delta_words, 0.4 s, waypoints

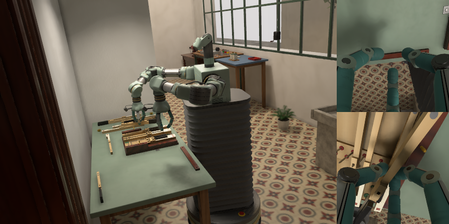R -280 654 1821, -3 100 -4, -7 3 100, 6, tips 0 -15 145, 5 7 143, -6 7 143. L -91 551 1425, 0 100 0, -59 0 81, 31, tips 0 24 147, 20 -12 147, -21 -12 147. Base. Camera 771, -4 31 95, 99 12 0

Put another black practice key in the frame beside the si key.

R right 1 down 36 near 18 ccw 11 open 8t500524486i480484481m521484481 L right 0t500500500i500500500m500500500 B500500500
